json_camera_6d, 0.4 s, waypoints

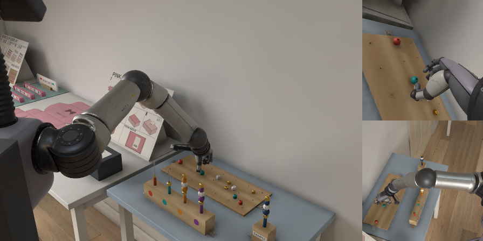R 79 177 1383, 2 91 42, 38 -39 84, 21, tips 14 16 91, 13 63 91, 6 36 62, -8 34 55. Base. Camera 764, -1 -91 -41
{"arm": {"position": [0.079, 0.177, 1.383], "rotation": [-0.925, -0.145, 0.351, 0.380, -0.391, 0.839], "gripper": 0.021, "thumb": [0.014, 0.016, 0.091], "index": [0.013, 0.063, 0.091], "middle": [0.006, 0.036, 0.062], "ring": [-0.008, 0.034, 0.055]}, "base": [0.000, 0.000, 0.000]}

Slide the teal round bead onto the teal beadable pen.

{"arm": {"position": [0.079, 0.200, 1.393], "rotation": [-0.922, -0.150, 0.358, 0.388, -0.381, 0.839], "gripper": 0.014, "thumb": [0.014, 0.021, 0.091], "index": [0.015, 0.057, 0.091], "middle": [0.006, 0.037, 0.062], "ring": [-0.008, 0.034, 0.055]}, "base": [0.000, 0.000, 0.000]}
